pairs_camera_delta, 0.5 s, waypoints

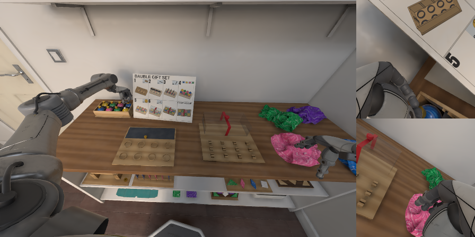R 491 152 448, 0 74 67, 24 -65 72, 104, tips 9 -10 133, 25 112 135, 6 113 135, -11 113 131. L -379 -126 890, 1 74 67, -52 58 -63, 0, tips 19 -44 122, 19 -61 123, 7 -47 80, -11 -43 71. Base. Head 14 42. Camera 1373, 0 -74 -67

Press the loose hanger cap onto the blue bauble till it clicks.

R: position x=-1 y=-1 z=+1 thumb thumb_x=+0 thumb_y=+0 thumb_z=+0 index index_x=+0 index_y=+0 index_z=+0 ring ring_x=+0 ring_y=+0 ring_z=+0 | L: position x=+0 y=+8 z=+7 rotation rx=-0.2 ry=-0.1 rz=-0.1 thumb thumb_x=+0 thumb_y=-7 thumb_z=-2 index index_x=+1 index_y=+7 index_z=-2 middle middle_x=+0 middle_y=+0 middle_z=-7 ring ring_x=+0 ring_y=-1 ring_z=-6 | base forward=+0 left=+0 turn_left=+0.0
